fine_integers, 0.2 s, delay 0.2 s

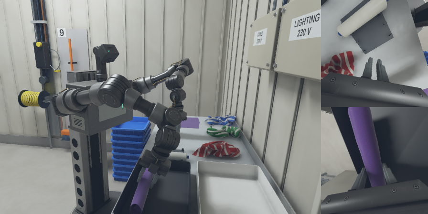R 565 -251 65, -36 -17 -92, 83 39 -40, 44. L 461 184 122, 0 0 -100, -94 34 0, 13. Base. Camera 1002 -817 558, -53 81 -25, 83 55 1
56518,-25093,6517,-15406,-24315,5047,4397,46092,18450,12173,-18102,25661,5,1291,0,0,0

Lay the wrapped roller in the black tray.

55734,-25373,4781,-15113,-23857,5843,3810,46064,18454,12184,-18099,25644,-2,1291,0,0,1
